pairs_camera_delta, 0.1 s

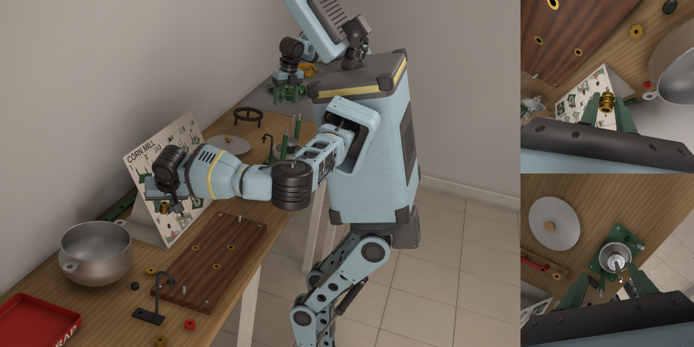R 96 -282 2234, -10 88 46, 88 -14 45, 71. L -263 93 1580, -20 56 80, -97 2 -26, 27. Base. Camera 1020, 10 -88 -47

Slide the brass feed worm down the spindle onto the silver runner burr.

R: position x=+0 y=+0 z=+0 rotation rx=-0.2 ry=-0.1 rz=-0.1 | L: position x=+22 y=-21 z=+44 rotation rx=-1.7 ry=+15.3 rz=+8.1 grip=-25 | base forward=+0 left=+0 turn_left=+0.0
